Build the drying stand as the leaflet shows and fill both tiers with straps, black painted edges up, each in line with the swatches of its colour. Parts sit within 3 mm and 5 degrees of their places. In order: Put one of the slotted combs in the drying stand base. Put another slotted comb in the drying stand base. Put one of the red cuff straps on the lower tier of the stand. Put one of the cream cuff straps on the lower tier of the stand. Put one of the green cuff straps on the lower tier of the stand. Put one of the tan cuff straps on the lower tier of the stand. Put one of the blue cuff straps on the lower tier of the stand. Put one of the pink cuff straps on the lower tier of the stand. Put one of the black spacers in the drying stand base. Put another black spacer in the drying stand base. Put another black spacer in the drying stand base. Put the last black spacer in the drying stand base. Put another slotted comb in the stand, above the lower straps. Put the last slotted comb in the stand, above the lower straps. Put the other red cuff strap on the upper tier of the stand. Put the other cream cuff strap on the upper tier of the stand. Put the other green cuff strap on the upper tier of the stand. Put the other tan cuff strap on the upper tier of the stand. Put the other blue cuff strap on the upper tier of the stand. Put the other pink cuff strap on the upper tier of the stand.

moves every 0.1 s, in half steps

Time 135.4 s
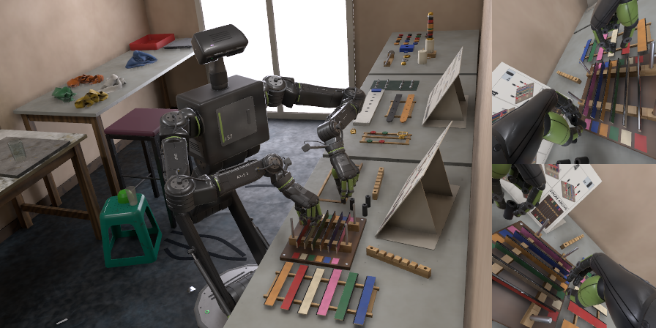C527 R517730597498599487592497461010t515535625i524559625m506559625r490540566l479539559e428683583 L556732637500600500462500592010t515468624i524443626m506444625r490459557l478459551e581684731

R413474481 L516428434500472500500m500504498r500499499
R434480486 L516428434500472500500r500499499
R460488491 L516438438500474500500i498509497r499498499
R482494497 L514460442500476500500t502487496
L511488458500482498500
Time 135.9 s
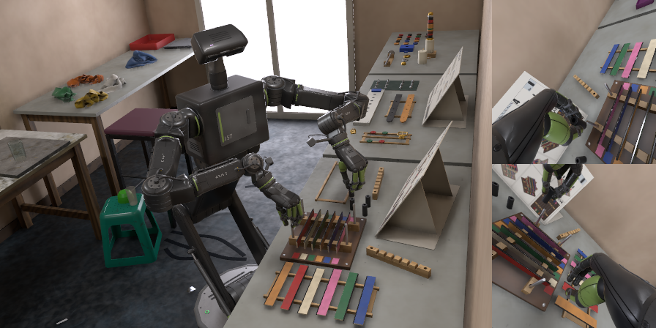C527 R505727594498599487592497462010t515535625i524559625m506559625r490540566l479539559e412680582 L560718620500600501441499581010t515468625i524443626m506444625r490457556l478458551e580681710

R500498502 L505518482
L500526498498498500500
L500514504
hold
L498498502
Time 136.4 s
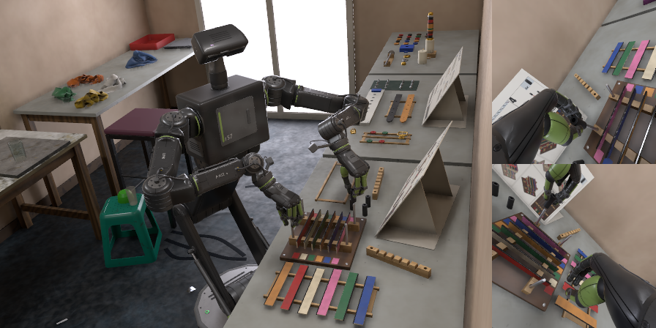C527 R505727594497599487592497462010t515535625i524559625m506559625r490540566l479539559e412680582 L561721619500600500439500579009t515468624i524443626m506444625r489457556l478458551e580683708

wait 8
L500498502
hold
hold
hold
L502504502496500502500
L502508504490500506500
L502510504492498506500t503487496m500504499
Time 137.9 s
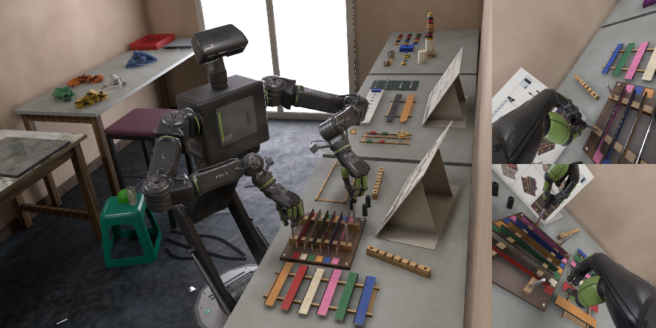C527 R505727594497599487592497462010t515535625i524559625m506559625r490540566l479539559e412680582 L561723619498600497439501580009t515468624i524443626m506444625r489457556l478458551e580684710

L502510504496498504500
L500514502
L498514500
L498508500
hold
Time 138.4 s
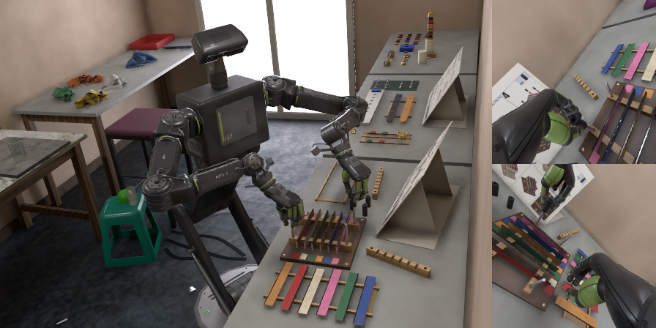C527 R505727594497599487592497462010t515535625i524559625m506559625r490540566l479539559e412680582 L561726619496600495439501579010t515468624i524443626m507444626r489457556l478458551e579686711

hold
hold
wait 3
L498518502500502498500e500502502
L498540502e498512504
L498552502498500498500e494522504
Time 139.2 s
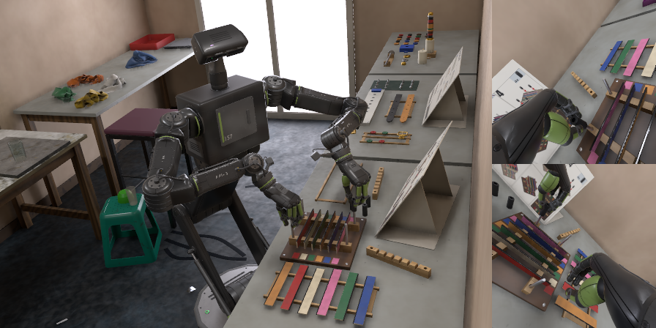C527 R505727594497599487592497462010t515535625i524559625m506559625r490540566l479539559e412680582 L561732619497600495439502580010t515468624i524443626m507444626r489457556l478458551e579687712

L498552500498500496500
L498544500
L498532502
L498524502
L500518502t502490498i498508498m500503499
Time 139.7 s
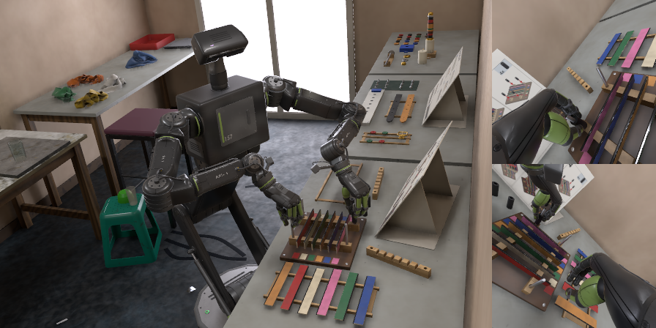C527 R505727594497599487592497462010t515535625i524559625m506559625r490540566l479539559e413680582 L561742619499600495440503580010t516468624i524443626m507444626r489457556l478458551e577692713

L500508502t501497499i499503499m500501499
Lt500501500i500499500m500499500
Lt500503500i500497500m500497500
R496498500 L498492502t500504500i500495500m500495500
R482498489 L498476502t500509500i500488499m500487500r500502504l500501504
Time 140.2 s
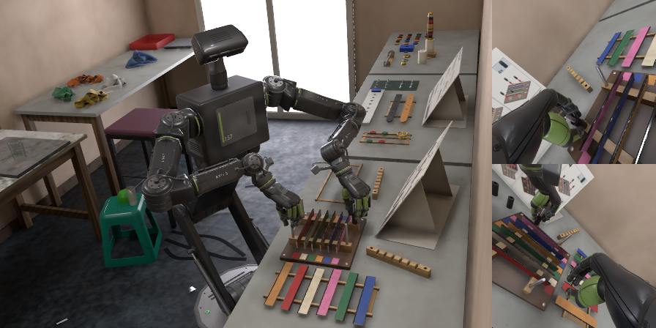C527 R505727593497599487592497462010t515535625i524559625m506559625r490540566l479539559e412680582 L561742619499600495440503580018t515472625i524438626m507439625r489457556l478458551e577693713

R463498475 L500456502t500504500i500494499m500493500r500501503l500501503
R443498460 L504438504500498500500t500504500i500493499m500492500r500502506l501502506
R430498450e418478513 L510434510500494500500t500501500r500501504l501501503
R426498446e413476519 L533472531502486500500r500500504l500500503
R430498448e423476522 L554512550502476500500r500500502l500500502
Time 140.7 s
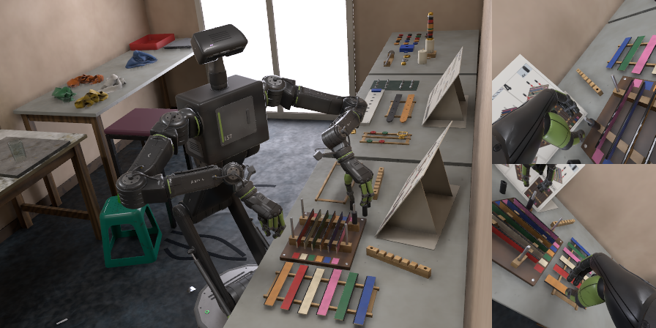C527 R488727581497599487592497462010t515535625i524559625m506559625r490540566l479539559e394676584 L566731624499600495434503575033t515477625i524429625m507429626r490459563l478460557e580687715

R445500460 L556536566504470500500r500500502
R461498473 L542538575504468500500r500500502l501500501e502502550
R480496485 L513536582504466500500r500500502l501500501e500502548
R492498496 L489536586504466498500r500501501
L471532583504470498500
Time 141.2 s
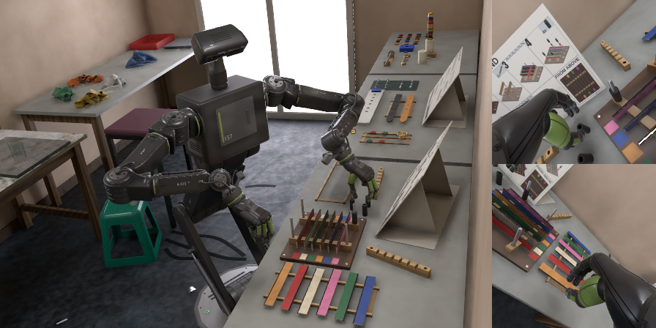C527 R481727575497599487592497462010t515535625i524559625m506559625r490540566l479539559e384673588 L571741645501600498414502551033t515477625i524429625m507429626r490459566l479461559e580689729

L466526577504474500500r500501501
L472520561502480500500
L479514543502486500500
L489506524502492500500
L496500508
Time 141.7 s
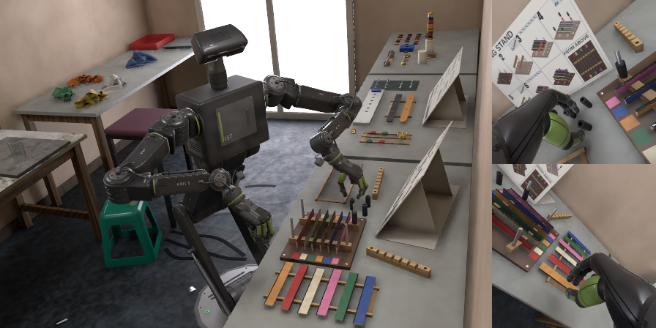C527 R481727575497599487592498462010t515535625i524559625m506559625r490540566l479539559e384673588 L565746657501600500408501539033t515477625i524429625m507429626r490460566l479461559e578692735

hold
hold
hold
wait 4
L500514502
L500530502502498502500t500494500i500505500m500506500
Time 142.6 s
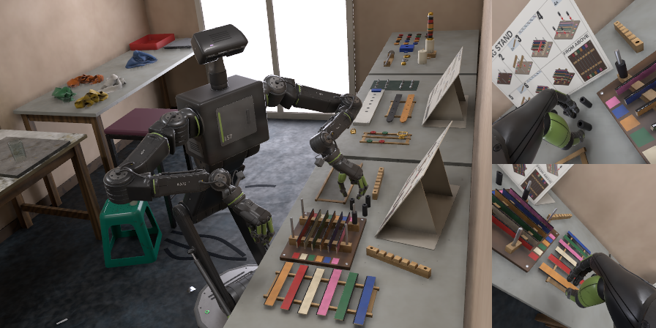C527 R481727575497599487592498462010t515535625i524559625m506559625r490540566l479539559e384673588 L565747657501600500408501539033t515477625i524429625m507429626r490460566l479461559e578692734

L500536502
L500532500500500500500t500494500i500505500m500506500e498506498
L500518502t500494500i500505500m500506500
L498504502i500505500m500506500
Lt500494500i500505500m500506500
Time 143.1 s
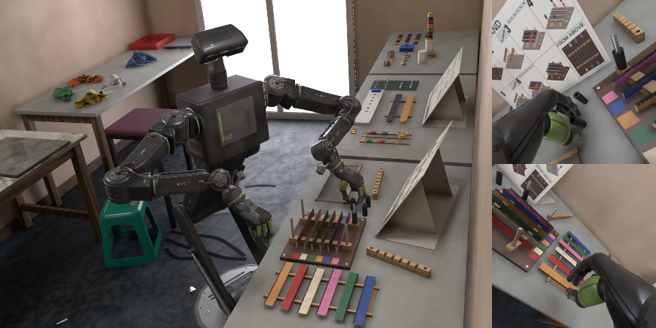C527 R481727575497599487592498462010t515535625i524559625m506559625r490540566l479539559e384673588 L566754657500600501408500538015t516468625i524437625m507439626r490460566l479461559e577694734

Lt499494500i500505500m499506500
Lt499499499i500505500m499501499
Lt500496499i499501500m500503499
Lt501491497i499502499m500504498r500500499l500500499
Lt501486496i499503498m500506497r500500497l500500497
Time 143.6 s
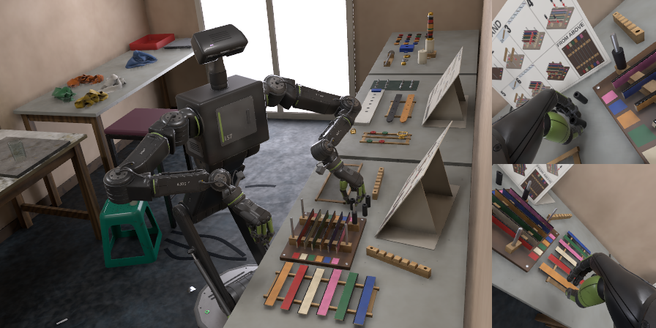C527 R481727575497599487592498462010t515535625i524559625m506559625r490540566l479539559e384673588 L565753657500600501408500538011t515467625i524440626m506441626r490460566l479461559e577694734

Lt501489497m500505498l501500497
Lr500500497
L500494502r500500497l501499498
L500478502l500500498
L500454502i499505499m499506498r500500497l500500498
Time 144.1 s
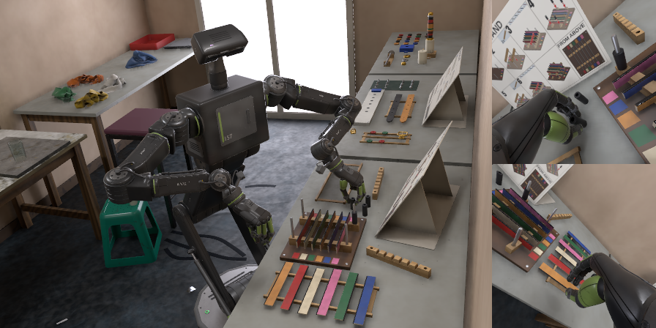C527 R481727575497599487592498462010t515535625i524559625m506559625r490540566l479539559e384673588 L566752657500600501408500538010t515466625i524440625m507441626r490460561l479460555e577693734

L498430500r500499497l500500498
L496414494
L491414474500504500500r500499498l500499498
L486424450500508500500t501489497m500506497r500499498e508484438
L480444427500510500500i499506498e503492418
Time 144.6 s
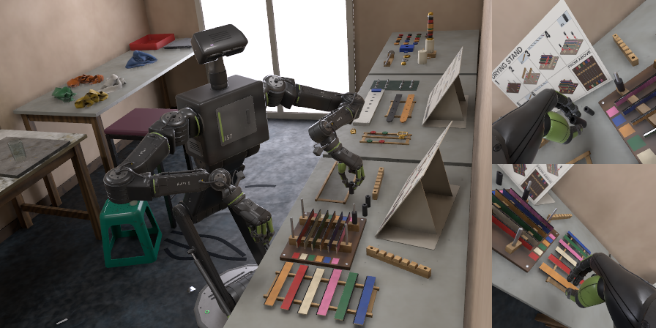C527 R481727576497599487592498462010t515535625i524559625m506559625r490540566l479539559e384673588 L564732651500600500409500541010t515466625i524440626m506442626r490459558l478459552e580688727

L477460413500510500500r500499499l500499499e495498406
L473468409500510500500r500499499
L473468409500510500500t500488496
L475470409500512500500t500490497i499504498m500504498r500499499
L475470409500512500500
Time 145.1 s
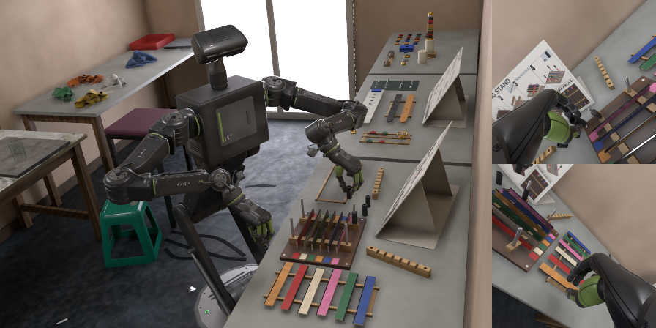C527 R481727575497599487592498462010t515535625i524559625m506559625r490540566l479539559e384673588 L558723626500600501413499550010t515466625i524440625m506442626r490458556l478458551e577687702

L475470409498510500500i499505498m500505498
L475470409498510500500t501489497m500506498e470478425
L475472411498512500500t501487496i498506498m500506497e466474427
L477474413498512500500e462474429
L478490421498510500500
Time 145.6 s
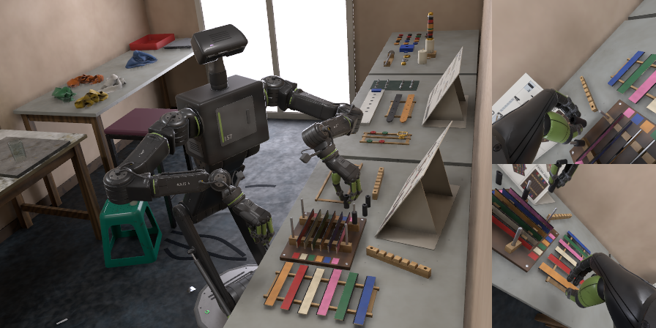C527 R481727575497599487592498462010t515535625i524559625m506559625r490540566l479539559e384673588 L552716601500600502419499558010t515466625i523440625m506442625r490457556l478458551e568682681

L484508435498508500500
L491526464
L498534490
L502524502
L502508504
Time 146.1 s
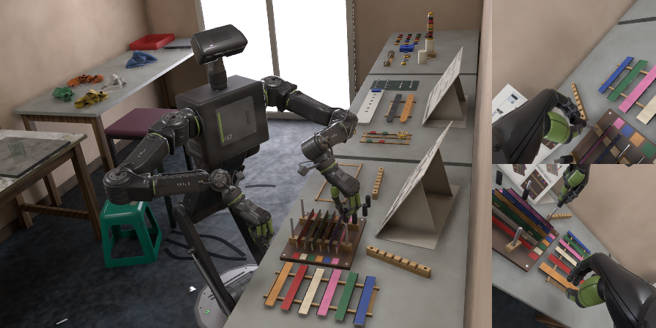C527 R481727575497599487592498462010t515535625i524559625m506559625r490540566l479539559e384673588 L549721591500600501421499561010t515466625i523440625m506442625r490457556l478458551e563683675

hold
L500498504
hold
hold
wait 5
L502498504
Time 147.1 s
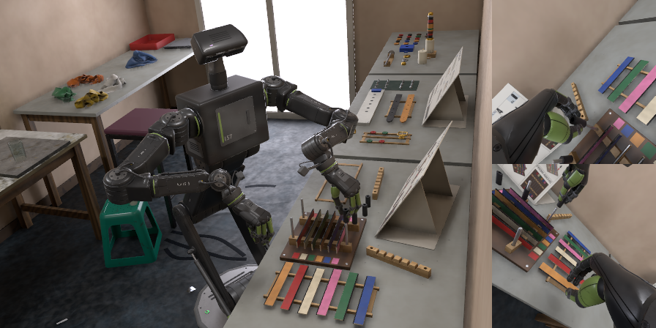C527 R481727575497599487592497462010t515535625i524559625m506559625r490540566l479539559e384673588 L549722591500600501421500561010t515466625i523440625m506442625r490457556l478458551e563684676

hold
hold
hold
L500504504500500498500
L498510504
L498514504t500488496m500506498
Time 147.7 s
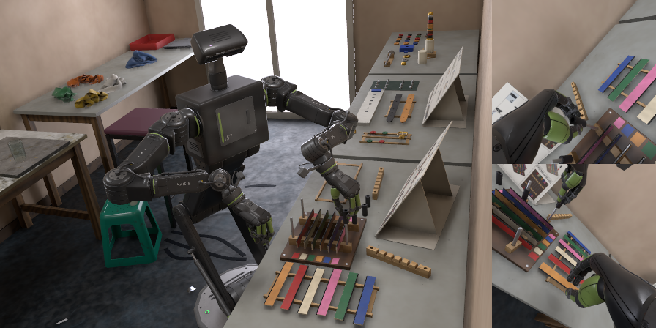C527 R481727575497599487592497462010t515535625i524559625m506559625r490540566l479539559e384673588 L549723592501600501421500561010t515466625i523440625m506442625r490457556l478458551e563684676

L500512504
L502512504
L502510502
L500506502
hold
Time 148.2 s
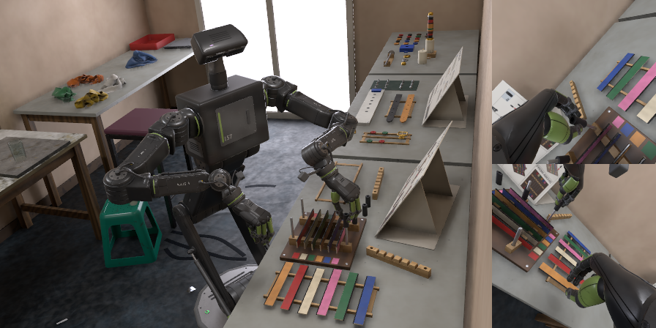C527 R481727575497599487592497462010t515535625i524559625m506559625r490540566l479539559e384673588 L549726592501600501421500561010t515466625i523440625m507441626r490457556l478458551e563686676

hold
hold
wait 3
L500518502500500498500
L500540502502500496500
L500552502502500496500
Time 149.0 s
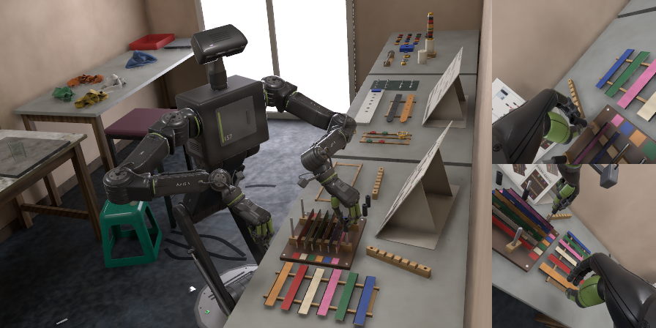C527 R481727575497599487592497462010t515535625i524559625m506559625r490540566l479539559e384673588 L549732592503600502421501561010t515466625i523440625m507442626r490457556l478458551e562688676

L498552502500500496500e490518498
L500544504500498496500
L500532502
L500522502
L500518504t500491497i500505499m499505498
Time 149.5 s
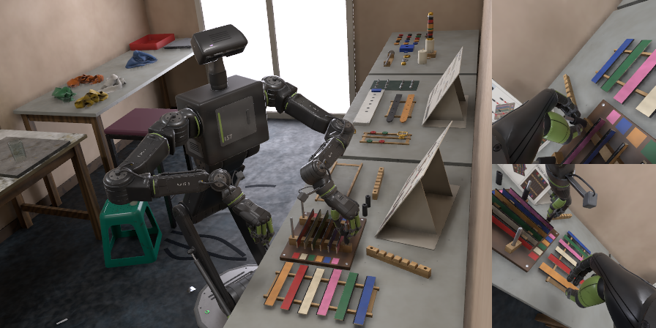C527 R481727575497599487592497462010t515535625i524559625m506559625r490540566l479539559e384673588 L549742592505600503421502561010t515466625i523440625m507442626r490457556l478458551e560692676

Lt500497499i500502499m500502499
Lt500501500i500499500m500499500
Lt500503500i499496500m501497500
R500496502 L502492502t500505500i500495500m500495500
R500486502 L500470502t500509500i500490500m500489499r500500503l501502502
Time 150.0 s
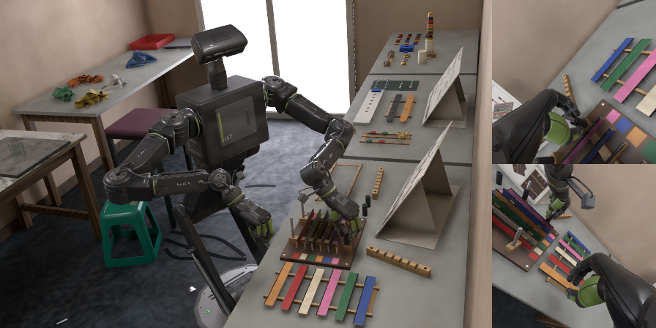C527 R481726575497599487592498462010t515535625i524559625m506559625r490540566l479539559e384673588 L549742592505600503421502561019t515470625i524436625m507437626r490457556l478458551e560693676

R500474502 L500446502t500506499i500494500m500492499r500501504l500501503
R500468504 L500426504t500503500i500498501m500496500r500502507l501502506
R500472504 L500416504i500501500r500501504e510458490
R500482502 L500424504i500501500r499499503l500500503
L500442502r500500502l500500502
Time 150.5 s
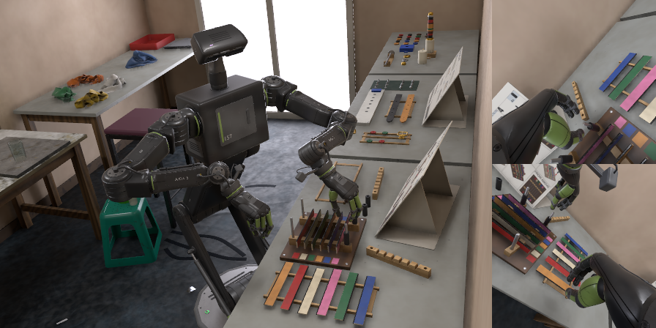C527 R481721575497599487592497462010t515535625i524559625m506559625r490540566l479539559e384671588 L549723592505600502420502561029t515475625i524432625m507431626r490458563l478460557e562684675

L500470502r500500502l500500502
L498488502500502500500
Lr500501501
Lr500501501
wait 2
R502498504
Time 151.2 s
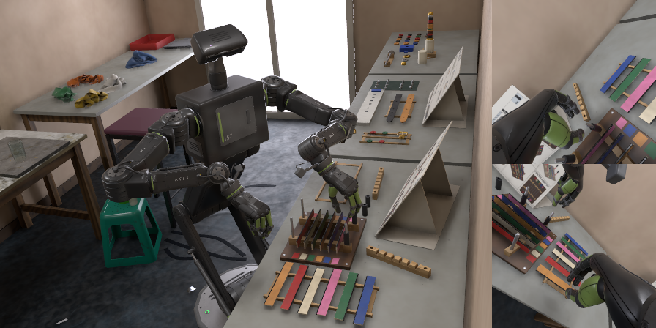C527 R481721575497599487592497462010t515535625i524559625m506559625r490540566l479539559e384671588 L549721592505600502421502561029t515475625i524432625m507431626r490460566l478461559e562683674

R504498504
hold
hold
hold
B500499503
B501495510
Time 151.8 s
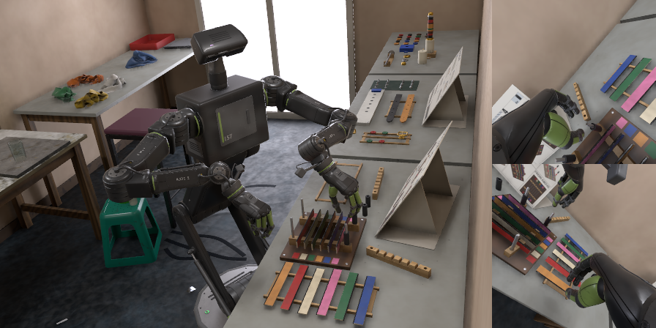C527 R482721575497599487593497462010t515535625i524559625m506559625r490540566l479539559e385671587 L549721592505600502421502561029t515475625i524432625m507431626r490460566l478461559e562683675

B503490521
B504485533
B505481544
B507476554
B508472562
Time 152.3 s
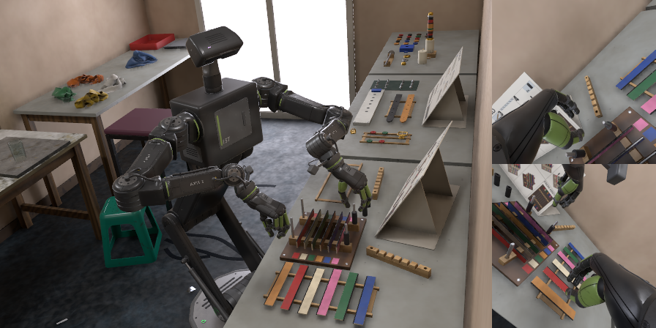C527 R495721573499599487597497477010t515535625i524559625m506559625r490540566l479539559e395671571 L559721600504600503412502548029t515475625i524432625m507431626r490460566l478461559e559683682

B509470568
L500498502 B510468573
B511466577
B511465579
B510465579
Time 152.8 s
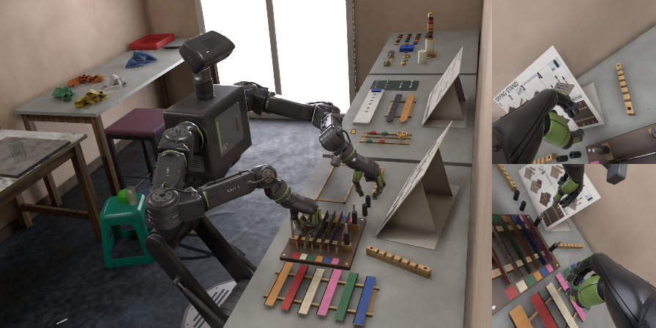C527 R519721573503599487600498505010t515535625i524559625m506559625r490540566l479539559e423671544 L573721617503600504402502521029t515475625i524432625m507431626r490460566l478461559e551683695

B510466577
B510468574
B509470568
B508473561
B507476554
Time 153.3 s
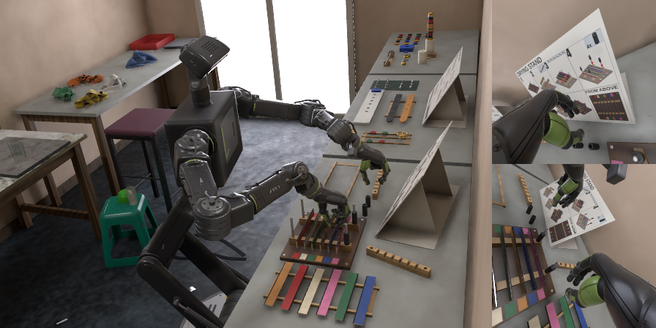C527 R541721579506599488595498530010t515535625i524559625m506559625r490540566l479539559e456671526 L581721635502600505400502496029t515475625i524432625m507431626r490460566l478461559e539683706

B506480544
B504485534
B503490523
B501495511
hold
